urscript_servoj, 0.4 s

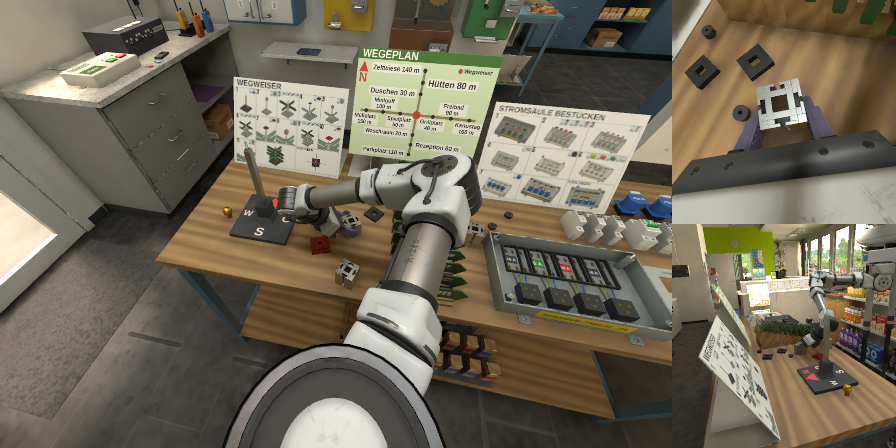R joints 34 97 -119 104 -119 97 144, 760 -51 851, 24 -67 -70, -94 -34 -1, 48. Torso joints 675. Base. Camera 247 -1 1463, 65 -1 -76, -2 -100 0
servoj([0.6009, 1.6955, -2.0700, 1.8161, -2.0705, 1.6891, 2.5186])
rq_move(144)
set_torso([0.675])
set_base([0.000, 0.000, 0.0000])

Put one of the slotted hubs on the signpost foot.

servoj([0.5972, 1.7899, -1.9768, 1.9208, -2.0152, 1.7264, 2.4664])
rq_move(167)
